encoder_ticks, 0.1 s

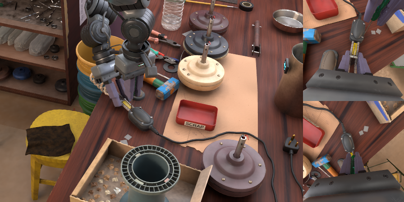R joints 104 -7 -127 82 -53 19 41, 473 52 109, 0 0 -100, -65 -76 0, 13. L joints 68 48 -116 118 -7 -41 -93, 431 103 22, 52 -37 -77, -58 -81 0, 25. Torso joints 488. Camera 642 -720 782, -11 74 -66, 97 23 9
3228,1963,607,2976,1441,2263,2515,13,2822,2599,723,3386,1966,1584,992,25,488

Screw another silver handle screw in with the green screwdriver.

3220,1960,601,2970,1446,2260,2480,0,2822,2598,723,3385,1967,1585,990,0,488
